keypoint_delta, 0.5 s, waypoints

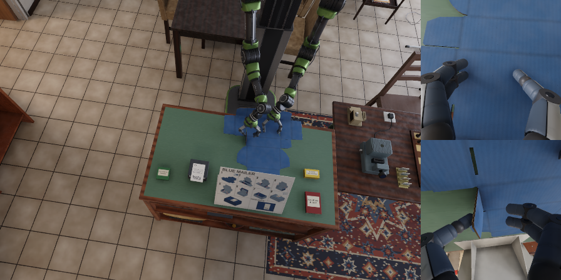R 351 1746 858, 6 91 -41, 100 -8 -4, 45, tips 0 -32 129, 12 30 131, -12 30 131. L 512 1774 914, 1 81 -58, -100 7 7, 76, tips 0 47 146, 12 -46 147, -12 -46 146. Base. Camera 1797, 5 90 43, 100 -5 0

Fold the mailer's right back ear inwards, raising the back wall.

R497502497504499503490501502t500499500i500492500m500492500 L502516501504502504495502502t500500501i500500500m500507502
